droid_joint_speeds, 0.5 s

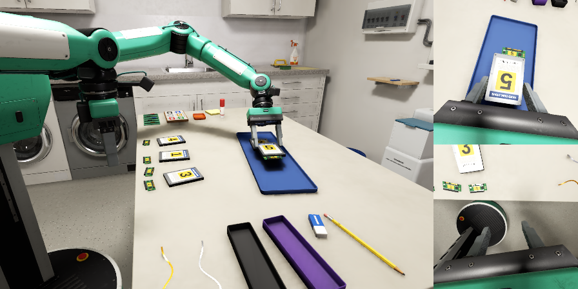R joints 99 0 -94 100 -82 85 -145, 433 137 942, 1 0 -100, 90 -44 1, 63. L joints -47 104 19 81 149 -46 102, 584 594 854, 43 -45 -78, -73 -68 -1, 69. Torso joints 561. Camera 908 -124 1163, -55 74 -38, 80 60 0

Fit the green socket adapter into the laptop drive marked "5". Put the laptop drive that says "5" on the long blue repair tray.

[0.00, 0.00, 0.00, 0.00, 0.00, 0.00, 0.00, 0.43, -0.09, 0.01, 0.04, -0.02, 0.05, 0.03, -0.05, 0.46, 0.000]
